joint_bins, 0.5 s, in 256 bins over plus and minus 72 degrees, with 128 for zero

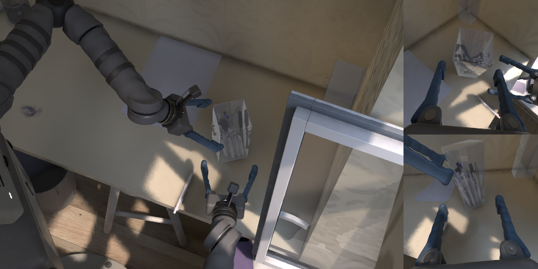R joints 44 35 -70 96 -121 21 -17, 596 30 98, 48 80 -37, 86 -51 0, 124. L joints 88 45 -105 120 -164 74 59, 592 139 172, 67 -14 -73, -21 -98 0, 124. Camera 225 -593 1805, 18 40 -90, 91 -42 0

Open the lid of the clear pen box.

128 128 128 128 128 128 128 255 122 121 127 112 128 118 130 255
